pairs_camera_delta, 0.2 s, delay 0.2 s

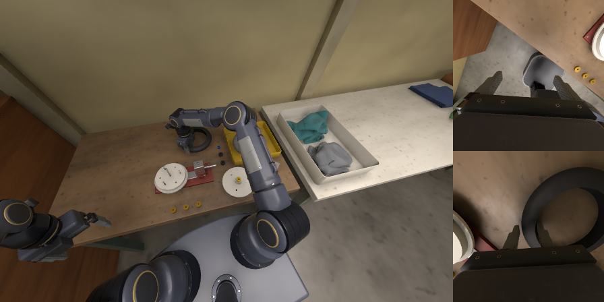R -211 -16 856, 0 59 80, 25 -78 58, 38. L -418 261 449, 0 59 81, 73 -55 41, 110. Base. Camera 1508, 0 -59 -80

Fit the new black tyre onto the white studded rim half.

R: position x=+0 y=+0 z=+0 rotation rx=+0.5 ry=+0.1 rz=-0.1 grip=-38 | L: position x=+0 y=+0 z=+0
